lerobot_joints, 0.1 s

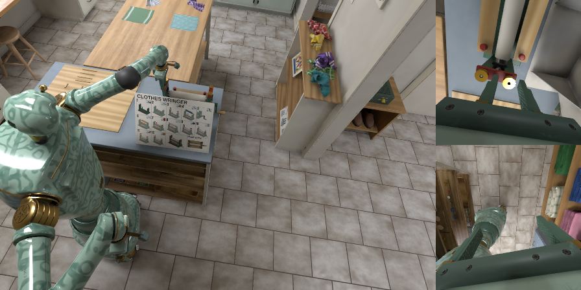R joints 122 76 -92 128 157 -132 102, 341 -331 273, 0 0 -100, 0 -100 0, 110. L joints 124 0 115 82 -98 -85 -59, 461 525 209, 0 0 -100, -23 -97 0, 40. Torso joints 338. Base. Camera 561 -538 1219, 14 53 -84, 99 -12 9
{"right_j1.pos": 122.3, "right_j2.pos": 76.4, "right_j3.pos": -91.6, "right_j4.pos": 128.1, "right_j5.pos": 157.1, "right_j6.pos": -131.6, "right_j7.pos": 102.0, "right_grip.pos": 100, "left_j1.pos": 124.5, "left_j2.pos": 0.2, "left_j3.pos": 115.0, "left_j4.pos": 82.1, "left_j5.pos": -97.6, "left_j6.pos": -85.3, "left_j7.pos": -59.1, "left_grip.pos": 36, "t1.pos": 338.0, "forward.pos": 0.0, "left.pos": 0.0, "turn_left.pos": 0.0}

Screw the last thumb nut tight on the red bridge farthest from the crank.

{"right_j1.pos": 122.4, "right_j2.pos": 76.4, "right_j3.pos": -91.5, "right_j4.pos": 128.1, "right_j5.pos": 157.2, "right_j6.pos": -131.7, "right_j7.pos": 102.1, "right_grip.pos": 100, "left_j1.pos": 124.4, "left_j2.pos": 0.2, "left_j3.pos": 114.8, "left_j4.pos": 82.0, "left_j5.pos": -97.6, "left_j6.pos": -85.4, "left_j7.pos": -32.8, "left_grip.pos": 36, "t1.pos": 337.6, "forward.pos": -0.2, "left.pos": 0.1, "turn_left.pos": 0.0}
